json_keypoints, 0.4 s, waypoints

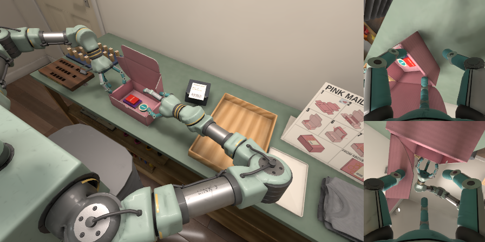R 469 -12 150, 19 94 -28, -96 24 13, 86, tips 0 -53 147, 44 25 147, -43 25 147. L 488 246 77, -4 -44 -90, 7 90 -44, 84, tips 0 50 147, 43 -24 146, -44 -24 146. Base. Camera 75 -343 680, 54 25 -80, 50 -86 7
{"right": {"points": [445.8, -124.5, 183.4, 519.8, -24.2, 142.6, 418.2, 0.9, 156.8], "thumb": [0.0, -52.6, 146.6], "index": [43.6, 24.9, 146.8], "middle": [-43.1, 24.9, 146.5]}, "left": {"points": [492.3, 298.5, 185.4, 491.4, 292.6, 54.8, 483.9, 199.7, 100.2], "thumb": [0.0, 50.2, 146.5], "index": [43.1, -24.0, 146.3], "middle": [-43.6, -24.5, 146.3]}, "base": [0.0, 0.0, 0.000]}

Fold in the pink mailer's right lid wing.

{"right": {"points": [431.9, -35.9, 172.4, 539.7, 31.5, 142.4, 455.5, 90.7, 150.5], "thumb": [0.0, -48.6, 146.5], "index": [43.9, 25.0, 146.8], "middle": [-43.2, 25.0, 146.5]}, "left": {"points": [492.9, 297.1, 169.7, 490.1, 296.3, 38.6, 484.2, 200.2, 81.8], "thumb": [0.0, 50.1, 146.5], "index": [45.1, -19.1, 147.5], "middle": [-50.3, -12.8, 147.4]}, "base": [-0.1, -0.4, 0.000]}
